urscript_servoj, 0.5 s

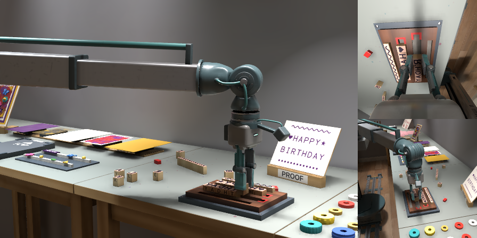R joints 66 88 267 267 0 -88 24, 454 -907 60, 0 0 -100, -100 0 0, 21. Torso joints 635. Base. Camera -551 -1499 381, 78 61 -15, 61 -79 0
servoj([1.1519, 1.5333, 0.267, 0.267, -0.0009, -1.5350, 0.4213])
rq_move(200)
set_torso([0.635])
set_base([0.000, 0.000, 0.0000])

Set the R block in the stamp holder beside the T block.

servoj([1.1511, 1.5201, 0.266, 0.266, -0.0009, -1.5219, 0.4219])
rq_move(226)
